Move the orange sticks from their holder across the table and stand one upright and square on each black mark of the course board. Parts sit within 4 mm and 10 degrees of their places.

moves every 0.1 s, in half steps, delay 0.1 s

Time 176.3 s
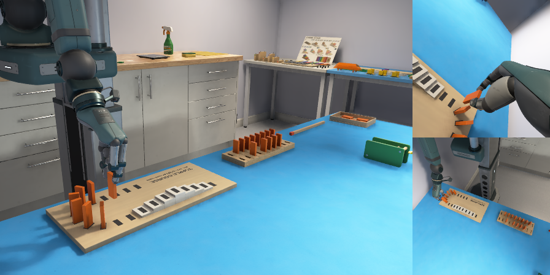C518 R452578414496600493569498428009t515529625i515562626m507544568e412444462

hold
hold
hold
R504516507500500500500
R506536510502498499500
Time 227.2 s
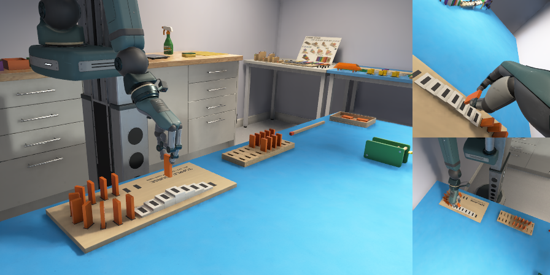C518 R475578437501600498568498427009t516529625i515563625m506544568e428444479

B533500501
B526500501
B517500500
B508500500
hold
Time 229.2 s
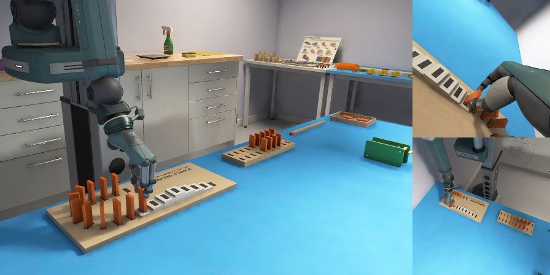C518 R465593427500600499569499427009t516529625i515563625m506544568e425456464

Rt500501500i500499500
Rt500498500i500502500
Rt500495500i500504500
Rt500495500i500505500
Rm500500501
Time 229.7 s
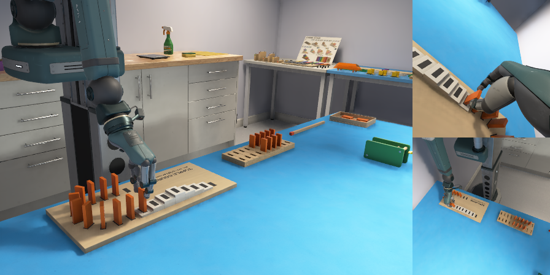C518 R465593427500600499569499427016t515525625i515567625m506544568e425456464

Rm500500502
Ri500501500
Rm500500502
Rt500500499m500500502
R500492500m500500502
R500478500m500500502
R496470505m500500502
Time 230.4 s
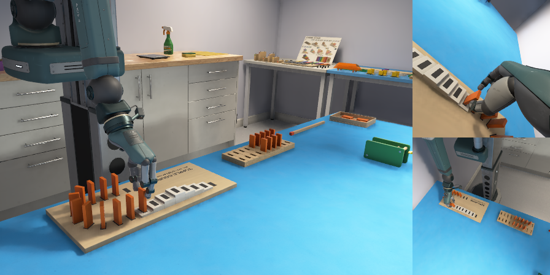C518 R465590427500600499569499427018t515524624i515569626m506544573e425455465

R493468511m500500502
R485476523
R480488533
R476498538499500498500
R478500537
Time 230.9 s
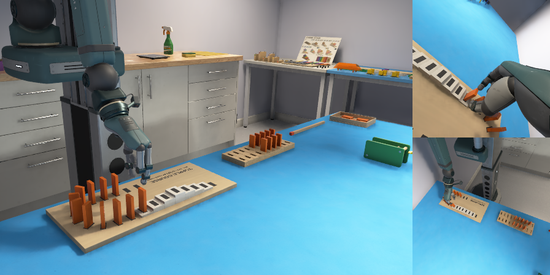C518 R461586433501600499569498427018t515524624i515569626m506544574e423449468

R483500526
R492500514
hold
R500500500500500500500
hold
B498500501
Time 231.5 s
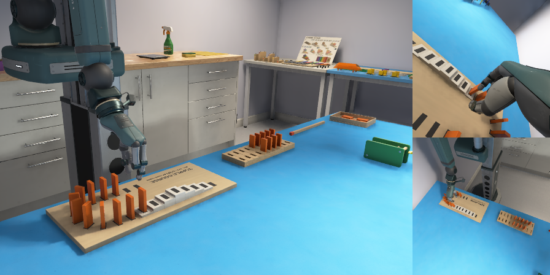C518 R459586436501600499569498428018t515524624i515569626m506544574e422448469

B493500501
B485500500
B476500499
B467500499
B459500499
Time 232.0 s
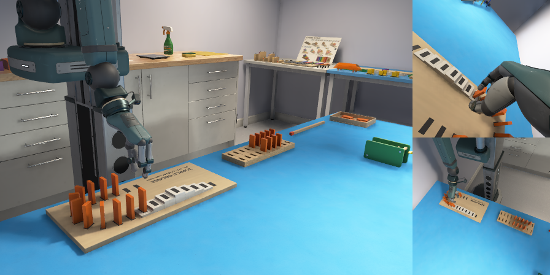C518 R464586441501600499569498428018t515524624i515569626m506544574e429448476

B452500499
B447500499
R500500500 B441500499
B436500499
B432500499
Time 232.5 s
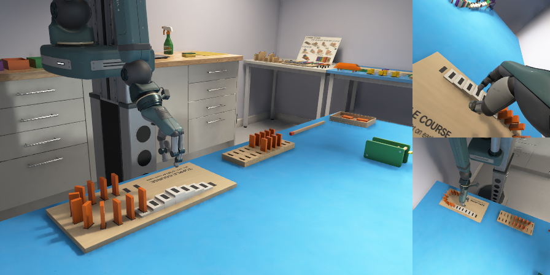C518 R485587463501600499569498427018t515524624i515569626m506544574e450448496

B430500499
B428500499
B427500499
B427500499
B428500498
